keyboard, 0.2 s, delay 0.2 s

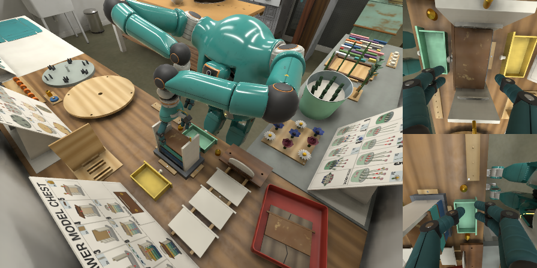R -64 535 609, 1 100 -1, 63 0 78, 17, tips 0 -18 146, 12 16 147, -12 16 146. L -92 526 459, 0 100 0, -65 0 -76, 93, tips 0 56 145, 12 -54 147, -12 -54 147. Base. Camera 668, 1 76 65, 100 -1 0

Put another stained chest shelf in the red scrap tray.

R> a17 r5 w9
